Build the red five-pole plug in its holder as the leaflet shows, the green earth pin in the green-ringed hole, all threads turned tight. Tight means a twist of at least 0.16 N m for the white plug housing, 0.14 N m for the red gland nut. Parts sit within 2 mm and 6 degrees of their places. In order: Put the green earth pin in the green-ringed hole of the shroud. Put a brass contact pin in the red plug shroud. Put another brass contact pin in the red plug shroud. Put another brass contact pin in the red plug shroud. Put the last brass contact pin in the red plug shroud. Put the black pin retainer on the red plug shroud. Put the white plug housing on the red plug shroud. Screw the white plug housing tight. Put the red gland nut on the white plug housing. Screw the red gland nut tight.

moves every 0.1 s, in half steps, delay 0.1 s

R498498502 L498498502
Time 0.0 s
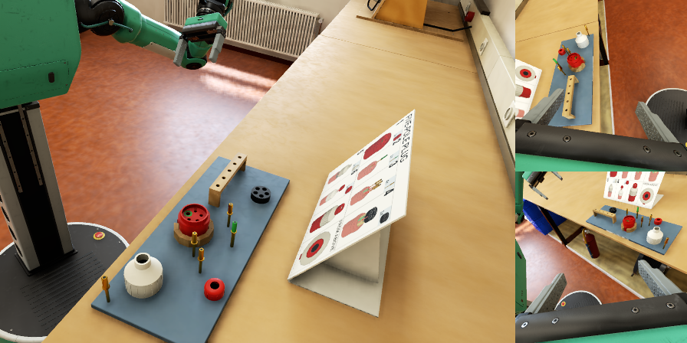C536 R372585389576554536541503409110e256611363 L473598491484561423419536546110e459630594

R498494502 L498494502
R498480502e500480500 L498480502e502480500
R498464502e500464500 L498462502e500464500
R498454502e500456500 L498454502e500454500
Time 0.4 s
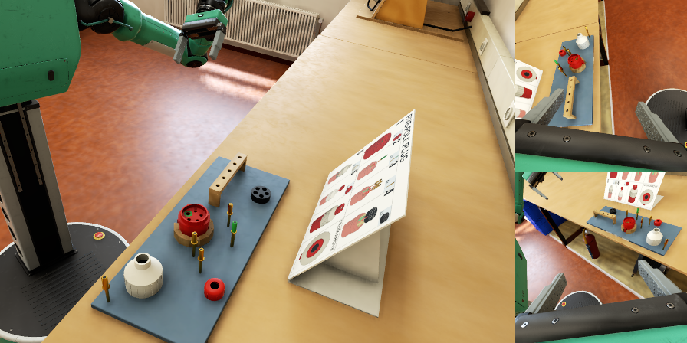C536 R372581389576554536541503409110e255606362 L473593491484561423419536546110e460626594

R498454502e500456500 L498454502e500456500
R498462500e500464502 L498462502e496460500
R498476500e500478502 L498476502e496476500
R498492502 Le500492500
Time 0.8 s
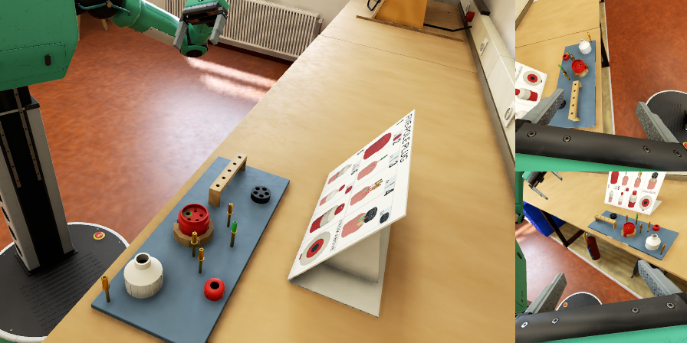C536 R372573389576554537541504409110e256599363 L473585491484561423419536546110e459618594

hold
hold
hold
hold
B500500496
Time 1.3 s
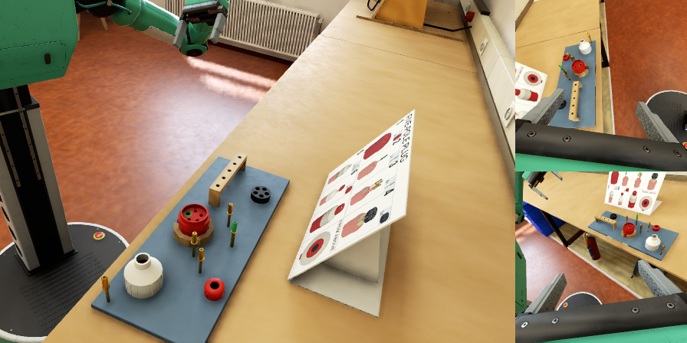C536 R372573389576554537541504409110e256598363 L473585491483561423419536546110e459618594

B500500484
B500500466
B500500451
B500500443
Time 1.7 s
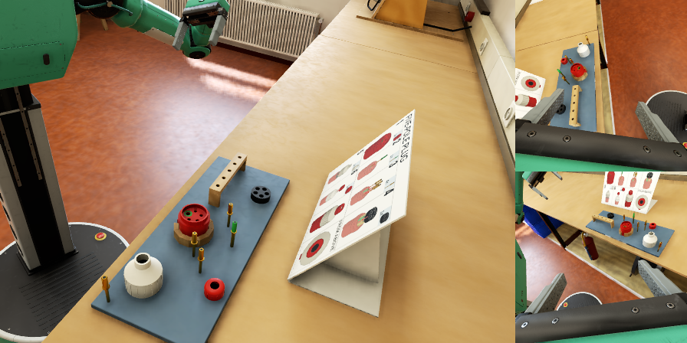C536 R367573388578554532536503407110e249598368 L473585484479561424421536550110e464618588

B500500442
B500500448
B500500460
B500500477
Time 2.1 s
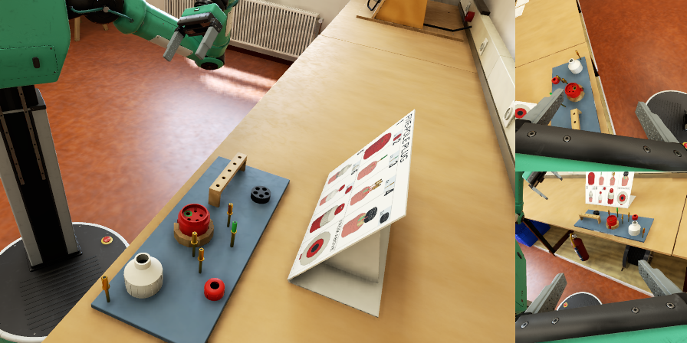C536 R347573386582554519520504402110e228598386 L468585462467561428431536563110e478618566

hold
hold
hold
hold
